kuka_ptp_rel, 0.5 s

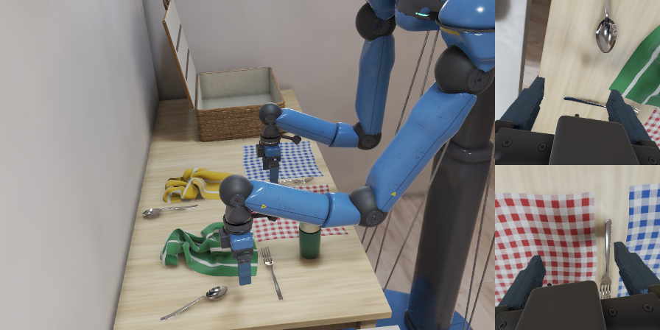R joints 12 -6 118 0 -111 -12, 390 -278 82, 4 0 -100, 1 -100 0, 94. L joints -3 24 89 0 -112 4, 568 189 129, 1 0 -100, 2 -100 0, 85. Torso joints 716. Base. Camera 659 1027 926, -12 -85 -52, -98 18 -6

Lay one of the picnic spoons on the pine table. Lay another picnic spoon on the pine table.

R: PTP_REL {A1 -2.70, A2 12.07, A3 -12.53, A4 1.57, A5 10.40, A6 2.12}
R: GRIP(40.2)
L: PTP_REL {A1 -1.30, A2 4.02, A3 -9.41, A4 -1.01, A5 9.08, A6 5.81}
L: GRIP(40.2)
